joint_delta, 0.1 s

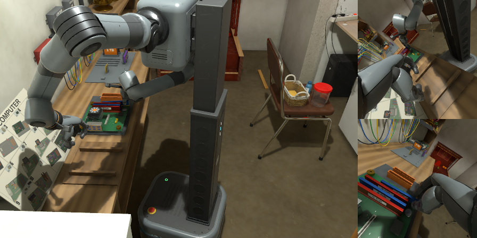R joints -19 0 -59 98 -55 -103 123, 316 -42 65, 20 -2 -98, 32 -94 8, 10, tips 16 33 124, 25 60 125, 6 59 124, -14 43 57. L joints 9 115 -49 122 147 -44 -110, 287 381 157, 0 0 -100, 1 100 0, 16, tips 17 -24 108, 26 -69 109, 6 -44 75, -13 -40 66. Torso joints 762. Base. Camera -325 1048 872, 25 -76 -60, -95 -31 0

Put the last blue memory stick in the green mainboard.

R500500500500500500500504t500498500i500502500m500503500r500499504 L500500500500500500500501t500500500i500500500m500500500r500500500
